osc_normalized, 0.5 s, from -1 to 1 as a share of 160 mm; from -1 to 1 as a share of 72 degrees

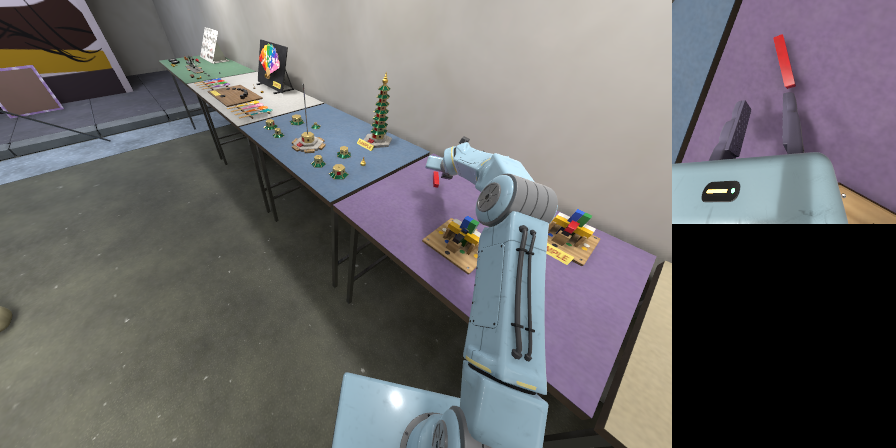R 880 -45 116, 76 -7 -64, -13 -99 -5, 40. Camera 20 201 617, 69 14 -71, 20 -98 0

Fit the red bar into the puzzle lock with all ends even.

[0.176, -0.124, -0.346, -0.042, -0.069, 0.043, -0.10]
